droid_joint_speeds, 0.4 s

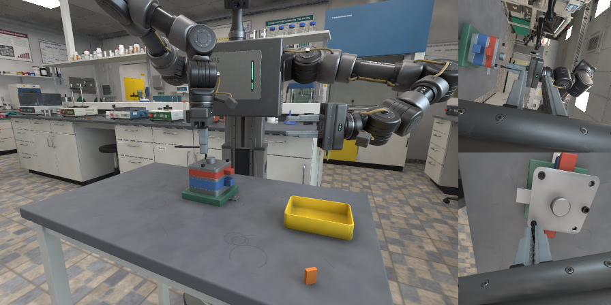R joints 114 -2 -113 121 -58 10 -71, 375 -18 123, 0 -1 -100, 98 20 0, 4. L joints 42 80 -75 126 6 31 -29, 403 225 200, 26 -97 0, 0 0 100, 24. Torso joints 757. Camera 987 234 267, -94 -27 -23, -27 96 0

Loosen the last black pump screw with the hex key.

[0.15, 0.04, 0.08, -0.04, 0.00, 0.18, 0.22, 1.00, 0.00, 0.00, 0.00, 0.00, 0.00, 0.00, -0.01, 0.78, 0.003]
